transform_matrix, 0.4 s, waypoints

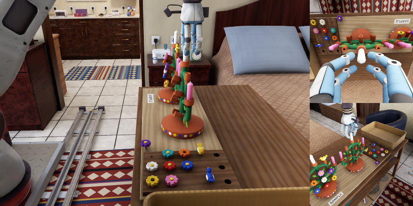R 802 394 322, 2 0 -100, 0 100 0, 29, tips 18 -22 146, 18 23 146, -18 19 145, -18 -19 145. Base. Camera 652 -433 512, 3 90 -42, 100 -4 -1
matrix: -1.000 0.005 0.022 0.802 0.005 1.000 0.004 0.394 -0.022 0.004 -1.000 0.322; gripper: 0.029; thumb: 0.018 -0.022 0.146; index: 0.018 0.023 0.146; middle: -0.018 0.019 0.145; ring: -0.018 -0.019 0.145
base: 0.000 0.000 0.000

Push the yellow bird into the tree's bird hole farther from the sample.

matrix: -1.000 0.009 0.021 0.804 0.009 1.000 0.004 0.393 -0.021 0.004 -1.000 0.341; thumb: 0.018 -0.023 0.146; middle: -0.018 0.022 0.146; ring: -0.018 -0.022 0.146
